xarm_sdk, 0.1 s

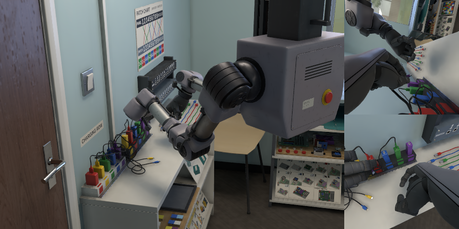R 671 -64 115, -34 52 -78, 91 -3 -42, 9, tips 15 29 109, 22 63 110, 5 44 74, -11 40 66, -27 37 60. L 703 30 156, 70 -21 -69, -4 94 -34, 5, tips 22 -38 125, 21 -52 120, 5 -66 125, -11 -32 67, -26 -32 61. Base. Camera -715 990 785, 75 -57 -34, -62 -79 -3
right.set_servo_cartesian([671.4, -63.9, 115.3, -152.0, -27.7, 74.1])
right.set_gripper_position(82)
right.move_thumb(15.1, 29.1, 108.8)
right.move_index(22.4, 63.3, 110.0)
right.move_middle(5.0, 43.6, 74.2)
right.move_ring(-11.3, 40.0, 66.1)
right.move_little(-27.0, 37.3, 59.6)
left.set_servo_cartesian([702.5, 30.3, 155.6, -153.9, 40.2, -159.8])
left.set_gripper_position(48)
left.move_thumb(22.0, -38.3, 125.0)
left.move_index(21.0, -52.0, 120.0)
left.move_middle(5.0, -65.6, 124.9)
left.move_ring(-10.6, -32.4, 67.2)
left.move_little(-25.9, -32.2, 60.6)
base.move(0.0, 0.0, 0.0)

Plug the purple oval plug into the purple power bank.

right.set_servo_cartesian([654.6, -52.0, 108.1, -150.8, -32.5, 74.5])
right.set_gripper_position(85)
right.move_thumb(15.0, 29.2, 108.8)
right.move_index(22.3, 63.0, 110.2)
right.move_middle(5.0, 43.1, 74.4)
right.move_ring(-11.6, 39.9, 66.2)
right.move_little(-27.4, 36.8, 59.2)
left.set_servo_cartesian([706.9, 38.6, 154.7, -165.3, 45.1, -169.1])
left.set_gripper_position(0)
left.move_thumb(27.1, -78.5, 101.9)
left.move_index(19.7, -28.7, 105.2)
left.move_ring(-11.0, -32.7, 67.5)
left.move_little(-25.8, -32.8, 60.3)
